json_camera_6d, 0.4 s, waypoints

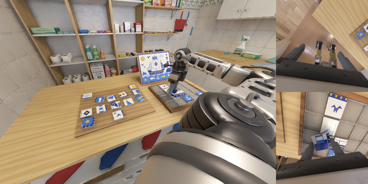R 220 -16 582, -1 81 58, 66 -43 62, 54. L -354 114 91, 0 81 58, 62 -46 64, 110. Base. Head -52 36. Camera 392, 0 -81 -58
{"right": {"position": [0.220, -0.016, 0.582], "rotation": [-0.754, -0.387, 0.531, 0.657, -0.434, 0.617], "gripper": 0.054}, "left": {"position": [-0.354, 0.114, 0.091], "rotation": [-0.785, -0.361, 0.503, 0.619, -0.458, 0.638], "gripper": 0.110}, "base": [0.000, 0.000, 0.000], "head": [-0.902, 0.621]}

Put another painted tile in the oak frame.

{"right": {"position": [0.357, -0.040, 0.624], "rotation": [-0.487, -0.510, 0.709, 0.873, -0.279, 0.399], "gripper": 0.045}, "left": {"position": [-0.354, 0.114, 0.091], "rotation": [-0.785, -0.361, 0.503, 0.619, -0.457, 0.638], "gripper": 0.110}, "base": [0.000, 0.000, 0.000], "head": [-0.902, 0.621]}
